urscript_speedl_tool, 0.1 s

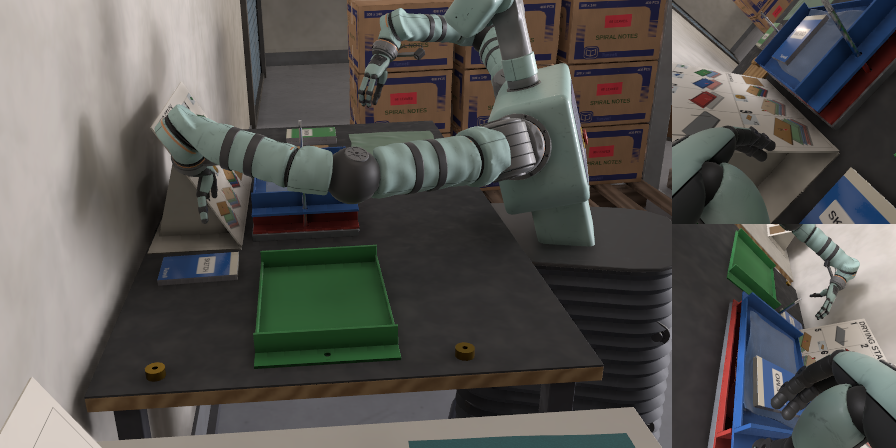R 74 426 1767, -17 99 -1, -51 -10 -85, 27, tips 12 20 104, 18 59 105, 4 60 105. L -253 495 1251, 0 100 0, 6 0 -100, 81, tips 13 23 96, 18 -102 97, 3 -102 98. Base. Camera 1444, -1 39 92, 100 3 0

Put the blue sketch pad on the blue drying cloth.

speedl(in_tool([0.000, 0.000, 0.000, 0.00, 0.00, 0.00]), a=5) # right
rq_move(168) # right
set_thumb([0.000, 0.000, 0.000]) # right
set_index([0.000, 0.000, 0.000]) # right
set_middle([0.000, 0.000, 0.000]) # right
speedl(in_tool([-0.061, -0.003, 0.111, 0.00, 0.00, 0.00]), a=5) # left
rq_move(0) # left
set_thumb([0.000, 0.000, 0.000]) # left
set_index([0.000, 0.000, 0.000]) # left
set_middle([0.000, 0.000, 0.000]) # left
set_base([0.000, 0.000, 0.00])
